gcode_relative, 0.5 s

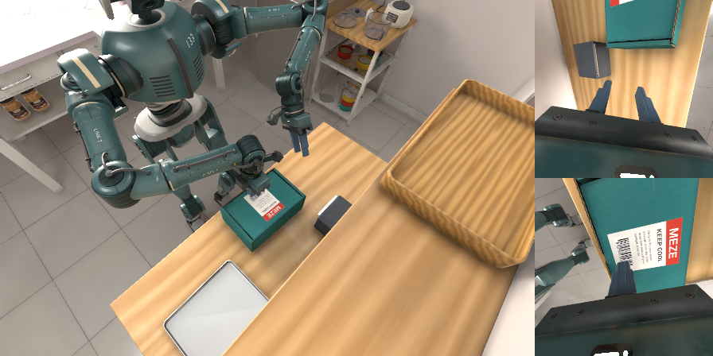R 473 -50 121, 0 0 -100, 100 -7 0, 0. L 499 151 171, 53 -18 -83, -79 27 -56, 42. Base. Camera 769 -320 837, -35 40 -85, 72 69 3

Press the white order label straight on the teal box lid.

T1 G91 G1 X-28.2 Y-99.2 Z34.7 A0.0 B-0.2 C0.0 S60.0
T2 G91 G1 X-4.6 Y28.5 Z-0.2 A0.0 B0.0 C0.0 S59.3
